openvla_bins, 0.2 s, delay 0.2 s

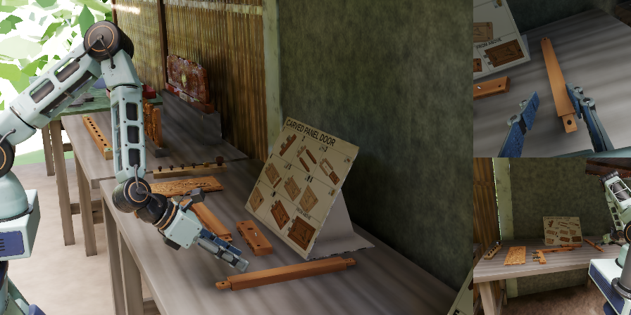R -3 225 1530, 78 52 35, 26 25 -93, 56. Base. Camera 686, -5 -96 -26

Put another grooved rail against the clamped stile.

133 137 126 128 123 127 104 128 128 128
